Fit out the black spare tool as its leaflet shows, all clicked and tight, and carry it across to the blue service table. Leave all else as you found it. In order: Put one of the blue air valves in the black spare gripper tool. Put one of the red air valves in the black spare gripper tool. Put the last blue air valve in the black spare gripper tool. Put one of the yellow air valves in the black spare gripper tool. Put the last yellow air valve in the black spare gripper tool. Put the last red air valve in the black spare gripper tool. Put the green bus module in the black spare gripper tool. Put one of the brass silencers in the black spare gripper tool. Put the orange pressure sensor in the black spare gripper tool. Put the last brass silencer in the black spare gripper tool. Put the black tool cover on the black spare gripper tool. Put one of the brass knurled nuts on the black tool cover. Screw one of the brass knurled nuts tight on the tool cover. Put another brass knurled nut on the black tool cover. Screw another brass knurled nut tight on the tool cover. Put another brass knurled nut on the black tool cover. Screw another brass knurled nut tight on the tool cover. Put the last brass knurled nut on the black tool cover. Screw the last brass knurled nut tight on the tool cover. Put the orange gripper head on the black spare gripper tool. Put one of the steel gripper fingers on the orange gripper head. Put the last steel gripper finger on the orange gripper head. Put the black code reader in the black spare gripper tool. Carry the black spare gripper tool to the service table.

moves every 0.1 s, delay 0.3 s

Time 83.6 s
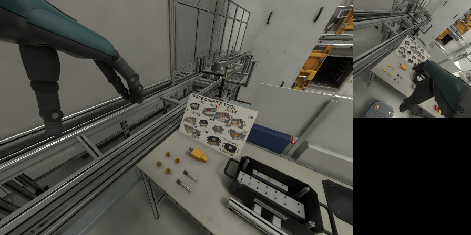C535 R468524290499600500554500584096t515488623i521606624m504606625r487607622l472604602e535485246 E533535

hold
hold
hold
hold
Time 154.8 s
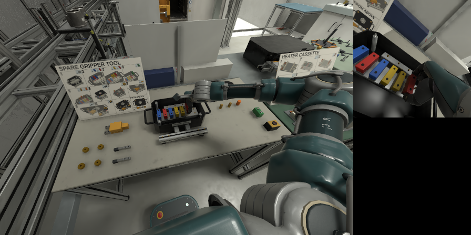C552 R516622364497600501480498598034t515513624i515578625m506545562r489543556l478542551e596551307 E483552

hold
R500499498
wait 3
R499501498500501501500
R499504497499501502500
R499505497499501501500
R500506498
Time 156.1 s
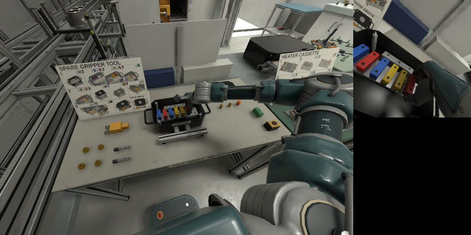C552 R516624364496600501481499598034t515513624i515578625m506545562r489543556l478542551e596552307 E483552

Rt503520497
hold
Rt503523496i502476495
R500503498t503532493i504468491
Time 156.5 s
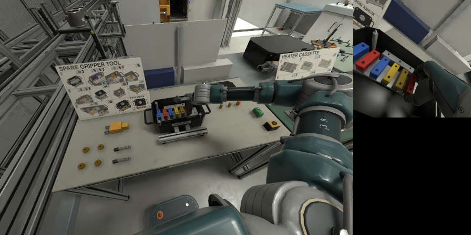C552 R516625364496600501481499598034t515513624i515578625m506545562r489543556l478542551e596552307 E483552

R500506498t503533492i504467490
R500509498t503535492i505466490
R500512498
R500514498
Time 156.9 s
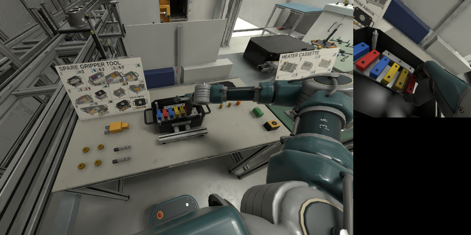C552 R516626364496600501481498598033t515513624i514578625m506545562r489543556l478542551e596552307 E483552

R500516498
hold
hold
R500511498
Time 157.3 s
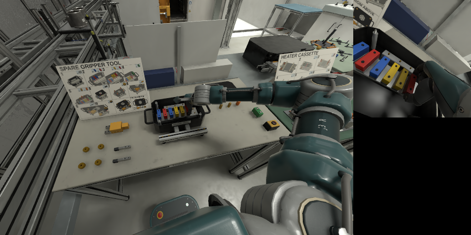C552 R516626365495600502481498598033t515513624i516577625m506545562r489543556l478542551e595553308 E483552

R500507497e500500500
R499506497e501499500
hold
hold
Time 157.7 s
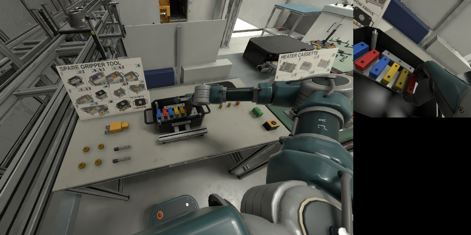C552 R516626365495600501482498598033t515513624i516577625m506545562r489543556l478542551e595553308 E483552

R499505498t502527495i502474494
R499503498t500509499i500491499
R499501498t500499500i500501500
R499500497t500499500i501501500
R500498497t501499500i501502500
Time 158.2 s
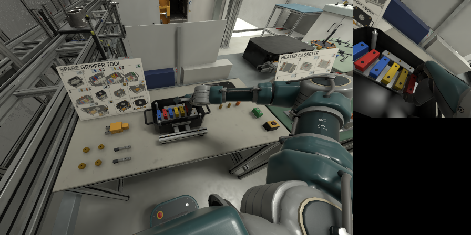C552 R516627364496600501482498598033t515513624i515577625m506545562r489543556l478542551e595553308 E483552

R500496498t501498500i501501500
R499494499t500495500i500505500m500500502r500499501l500499501
R499491499t500495500i499508500m500499506r500499502l500500503
R499481499i499506500m500498507r500498506l500499504
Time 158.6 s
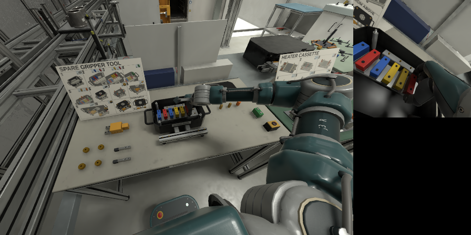C552 R516626363496600500481499598037t515511624i516581625m506545562r489543556l478542551e596553307 E483552

R502471499t500499500i499502500m500499507r500499504l501498506
R513463499t500498500i500502500m500500506r500499507
R527461500l501500502e522488476
R542471500r500499503l501500502e529494467
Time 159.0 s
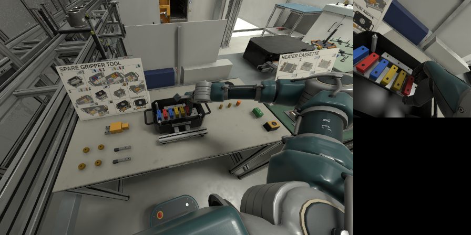C552 R516621363496600500481499598045t515506624i515588625m506543569r490541560l478541555e596552306 E483552

R551485500r500500501e530502462
R557496500r500500501
R557499501
R557500500500500499500
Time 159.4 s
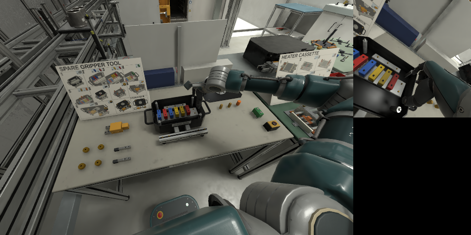C552 R529608364496600501481499598047t515504624i515589625m506543574r490540565l479540559e605548298 E483552

R556500500
R557500500
R557500500501499499500
R557500500
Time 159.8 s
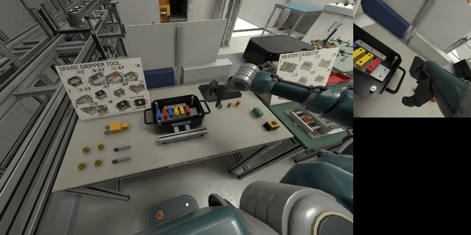C552 R553607364496600501481499598047t515504624i515589625m506543574r490540566l479540559e615552281 E483552

R557500500
R557500500
R557500500
R557499500500500499500
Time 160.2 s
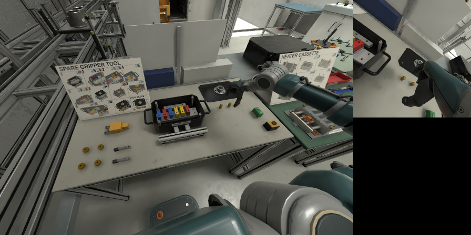C552 R576607365497600501480498598047t515504624i515589625m506543574r490540566l479540559e620556268 E483552

R557500500
R556503500e500504495
R554509500e499505500
R544521499
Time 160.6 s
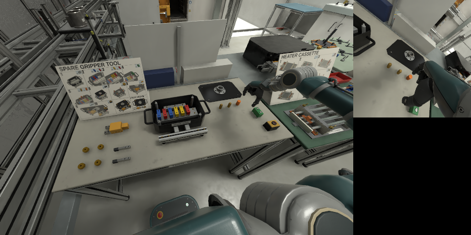C552 R600608365497600501480498598047t515504624i515589625m506543574r490540566l479540559e622557261 E483552

R531534499
R516536498
R505528498
R499515498501500499500
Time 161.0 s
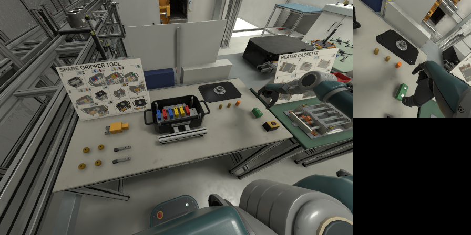C552 R620615366497600501480498598047t515504624i515589625m506543574r490540566l479540559e622559260 E483552

R498506498
R498501499
hold
hold
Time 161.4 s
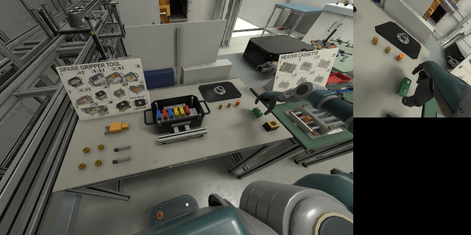C552 R623625366498600502480498598047t515504624i515589625m506543574r490540566l479540559e621558262 E483552

R499499498
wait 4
R498498498
hold
hold
hold
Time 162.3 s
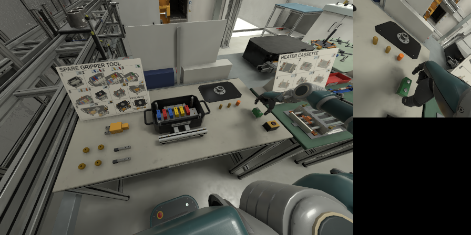C552 R623625366498600502480498598047t515504624i515589625m506543574r490540566l479540559e621558262 E483552

R500510498
R500520498499499500500t500503500i500496500
R500523498t500505500i500494500
R499518499t500505500i500494500
R499510498t500505500i500494500
